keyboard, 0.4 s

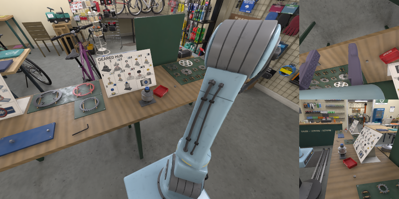R 375 384 464, 0 100 0, -96 0 -29, 52. Camera 641, 0 71 71, 100 0 0

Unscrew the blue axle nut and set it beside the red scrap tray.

> a60 f9 w29 e32 x17
